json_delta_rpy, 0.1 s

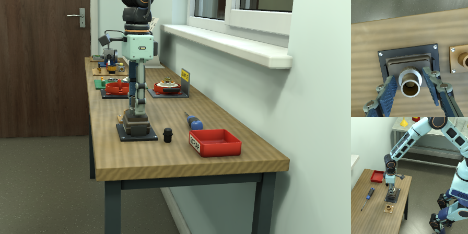R 494 247 881, 1 0 -100, -35 94 0, 51. Base. Camera 587 -805 1139, 1 96 -26, 100 0 4

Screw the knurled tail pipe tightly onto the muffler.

{"arm": {"position": {"x": 0.0, "y": -0.2, "z": -0.4}, "rotation": {"roll": -0.2, "pitch": 0.0, "yaw": 12.0}}}
